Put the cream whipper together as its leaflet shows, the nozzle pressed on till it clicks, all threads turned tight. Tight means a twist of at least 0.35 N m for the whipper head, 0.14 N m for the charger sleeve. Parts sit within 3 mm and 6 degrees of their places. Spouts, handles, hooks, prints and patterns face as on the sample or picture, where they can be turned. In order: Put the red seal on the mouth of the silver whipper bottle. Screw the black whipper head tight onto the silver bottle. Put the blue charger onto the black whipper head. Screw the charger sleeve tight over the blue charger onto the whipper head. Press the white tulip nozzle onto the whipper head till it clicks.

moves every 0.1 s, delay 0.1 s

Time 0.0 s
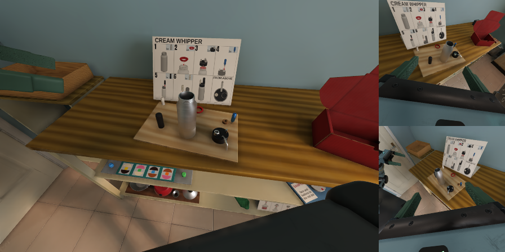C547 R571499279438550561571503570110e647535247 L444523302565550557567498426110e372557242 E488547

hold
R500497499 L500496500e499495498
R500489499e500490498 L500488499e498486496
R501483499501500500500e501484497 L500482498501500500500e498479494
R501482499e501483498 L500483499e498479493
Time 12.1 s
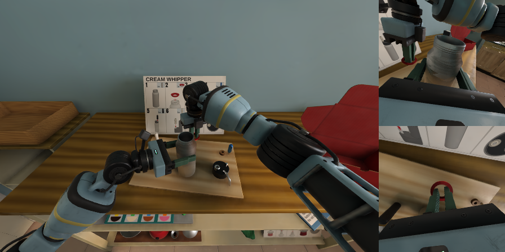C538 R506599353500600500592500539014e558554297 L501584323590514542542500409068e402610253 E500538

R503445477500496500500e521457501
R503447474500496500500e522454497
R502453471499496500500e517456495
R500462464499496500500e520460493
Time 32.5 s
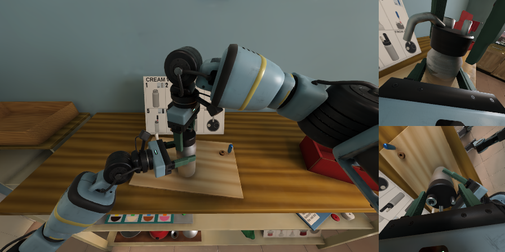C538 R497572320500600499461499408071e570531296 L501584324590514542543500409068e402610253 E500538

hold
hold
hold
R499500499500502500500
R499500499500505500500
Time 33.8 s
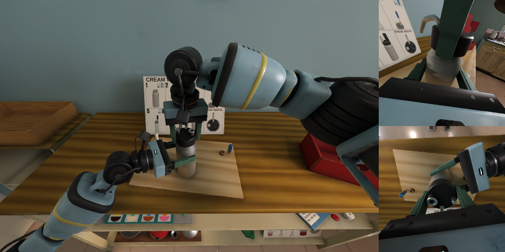C538 R497572320500600500401500489062e571529295 L501584323590514542542500409068e401610253 E500538

R500500499499524500500e500496500
R500500499499520500500
R500500499499518500500
R500500499499518500500
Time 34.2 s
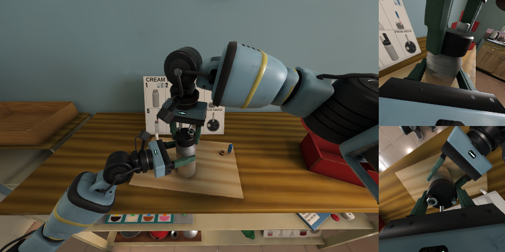C538 R497572320500600501404500527062e571528295 L501584323590514542542500409068e401610253 E500538

R500500499499525500500
R500500499498540500500
R499500499498552500500e499492498
R499500499499556500500
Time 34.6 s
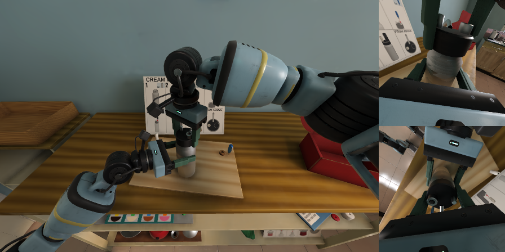C538 R497572320500600500428500570062e571527295 L501584323590514542542500409068e401610253 E500538

R499500499499556501500
R500499499499557501500
R499499499498557501500
R499499499498557501500
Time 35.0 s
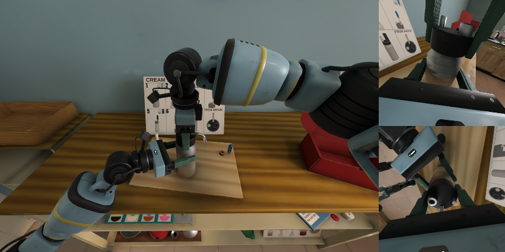C538 R497573320500600501506499600062e571523294 L501584324590514542542500409068e401610253 E500538

R499499499499557501500e499490497
R499499499499557501500
R499499499499557501500
R499499499499557501500
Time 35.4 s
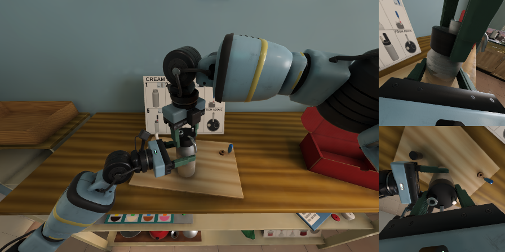C538 R498572320501600500581499559062e570519293 L501583323590515542542500409068e401610253 E500538

R499499499499557501500
R499499499499557501500
R498499499499557501500e499487495
R498499499500557501500
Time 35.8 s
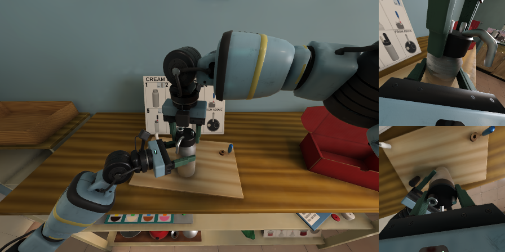C538 R498573320501600500597499476062e570515291 L501584323590515542542500409068e401610253 E500538

R498499499500557501500
R499499499499557501500
R499499500499557501500
R499498500500557501500
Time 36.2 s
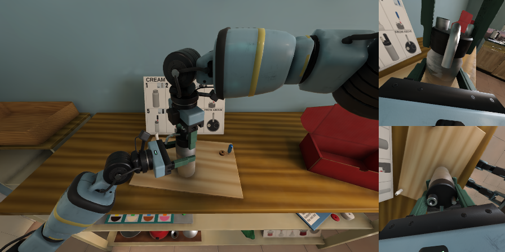C538 R498573320501600499545499411062e569511289 L501584323590514542542500409068e401610253 E500538

R499498499500548501500
R499498499500526501500
R500500501500493500500 L500500501500499500500
hold
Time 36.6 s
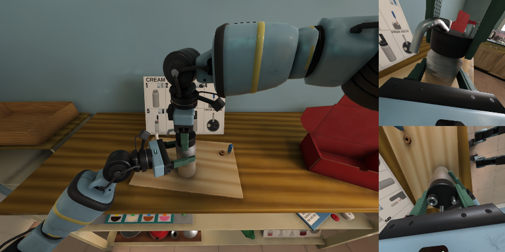C538 R498573320501600499497499400062e568507288 L501584323591514539540500408068e400609254 E500538

hold
hold
hold
R500500499500497500517 L500500499500503500500
hold
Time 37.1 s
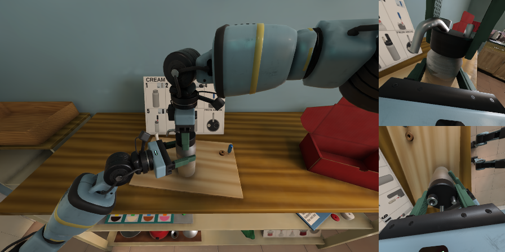C538 R498573320501600500502499400062e568508288 L501584324589514544544500410068e402611252 E500538

hold
hold
R500499500500498500500
R500494500500495500500
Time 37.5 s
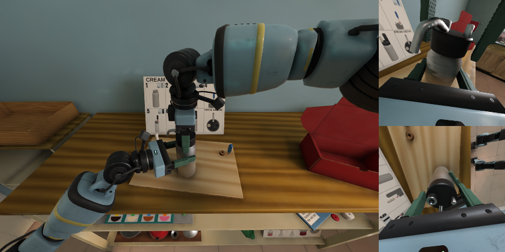C538 R498573320501600500504499400079e568508288 L501584323590514541542500409068e401610253 E500538

R500488500500490500500
R500484500500482500500
R500481500500473500500
R500481500500460500500
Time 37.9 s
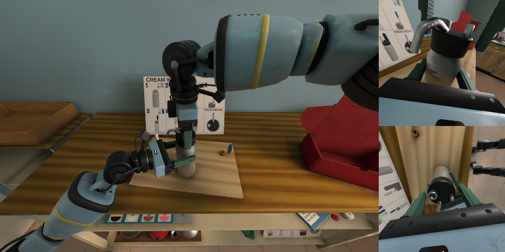C538 R498569320501600500521499402079e568507288 L501584323590514541542500409068e401610253 E500538

R500484500500450500500
R500491500501449500500
R500496500501453501500
R500499500500456500500e503506502
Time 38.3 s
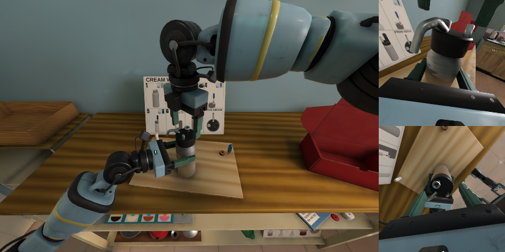C538 R497562320500600500578500437079e569509289 L501584323590514542542500409068e401610253 E500538

R500499500500456500500
R499500499500456500500
R500501500500456500500
R500500500501455500500
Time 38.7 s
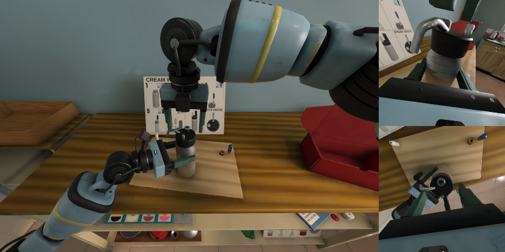C538 R497562320500600500600500500079e569512290 L501584324590514542542500409068e401610253 E500538

R500503500501459500500
R500511500500472500500
R500521500500484500500
R500524500500491500500
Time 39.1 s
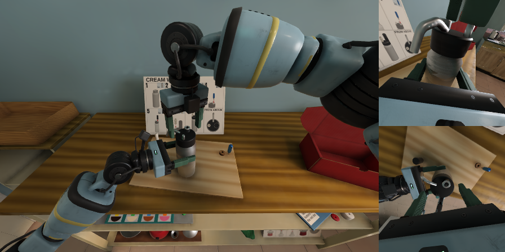C538 R497564320500600500584500555079e570517292 L501584324590514541542500409068e401610253 E500538

R500522500500495500500
R500513500500498500500
hold
hold
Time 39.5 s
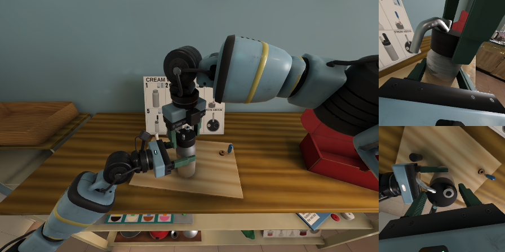C538 R497572320500600500578500562079e571521293 L501584323590514541542500409068e401610253 E500538

R500499500500500500477
hold
R500500500
hold
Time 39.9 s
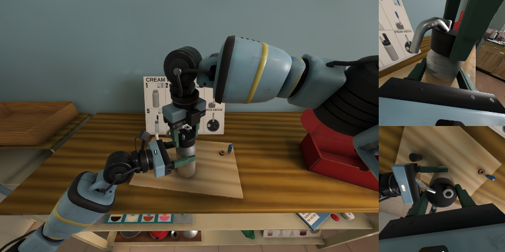C538 R498572320500600500578500562063e571521293 L501584323590514541542500409068e401610253 E500538

hold
R500500500500504500500e499496499
R500500500500509500500
R500500501500514500500
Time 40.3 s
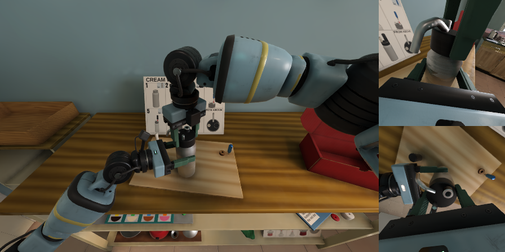C538 R498572320500600500579500561062e571521293 L501584323591514540540500408068e401610253 E500538

R500500500500499500500 L500500500500499500500
hold
hold
hold
